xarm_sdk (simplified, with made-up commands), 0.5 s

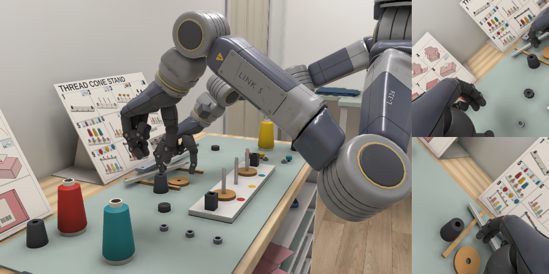R 574 138 47, 1 0 -100, 97 23 1, 60, tips 15 10 124, 24 84 125, 7 85 125, -10 40 66, -21 39 60. L 478 395 170, 0 0 -100, -99 16 0, 41, tips 15 -19 124, 24 -75 125, 7 -75 125, -10 -40 66, -21 -39 60. Base. Camera 117 961 372, 40 -88 -25, -91 -42 0
right.set_servo_cartesian([574.1, 137.5, 47.0, 179.3, 0.2, 103.3])
right.set_gripper_position(529)
right.move_thumb(15.4, 9.7, 124.5)
right.move_index(23.8, 84.2, 125.5)
right.move_middle(6.6, 84.8, 125.2)
right.move_ring(-9.9, 40.0, 66.5)
right.move_little(-20.9, 39.3, 59.6)
left.set_servo_cartesian([478.1, 395.2, 170.1, -180.0, 0.1, -99.3])
left.set_gripper_position(360)
left.move_thumb(15.1, -19.2, 124.1)
left.move_index(23.7, -75.0, 125.1)
left.move_middle(6.6, -74.7, 125.2)
left.move_ring(-10.1, -40.2, 66.3)
left.move_little(-21.4, -39.2, 60.0)
base.move(0.0, 0.0, 0.0)

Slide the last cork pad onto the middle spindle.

right.set_servo_cartesian([574.0, 138.0, 21.5, 179.3, 0.2, 103.3])
right.set_gripper_position(481)
right.move_thumb(15.4, 13.7, 124.5)
right.move_index(23.7, 80.2, 125.5)
right.move_middle(6.6, 80.8, 125.2)
right.move_ring(-9.9, 40.1, 66.7)
right.move_little(-20.9, 39.3, 58.9)
left.set_gripper_position(363)
left.move_thumb(15.2, -18.4, 124.3)
left.move_index(23.7, -75.2, 125.1)
left.move_middle(6.5, -75.0, 125.3)
left.move_ring(-10.1, -40.2, 66.4)
left.move_little(-21.1, -39.2, 60.1)
